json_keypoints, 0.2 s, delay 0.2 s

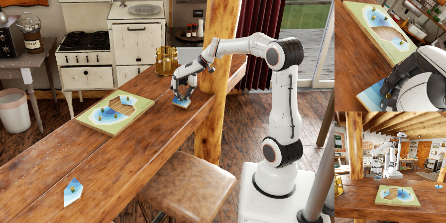R 501 -339 63, 4 0 -100, 99 9 4, 3, tips 21 55 176, 34 79 178, 8 81 177, -14 57 89, -30 56 81. Base. Camera 249 1023 895, 20 -81 -55, -97 -23 0
{"arm": {"points": [495.6, -338.3, 182.5, 489.0, -339.9, 62.1, 512.1, -337.8, 63.1], "thumb": [21.2, 55.4, 176.1], "index": [33.6, 78.8, 177.6], "middle": [8.3, 81.0, 177.3], "ring": [-14.1, 56.9, 89.4], "little": [-30.0, 56.4, 80.6]}, "base": [0.0, 0.0, 0.000]}

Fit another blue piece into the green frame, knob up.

{"arm": {"points": [589.1, -293.5, 220.0, 585.6, -297.5, 99.7, 605.5, -295.5, 100.7], "thumb": [22.2, 66.4, 172.5], "index": [32.7, 73.8, 175.7], "middle": [8.2, 75.9, 175.3], "ring": [-14.1, 57.9, 83.9], "little": [-29.9, 57.7, 76.2]}, "base": [-0.1, 0.0, 0.000]}
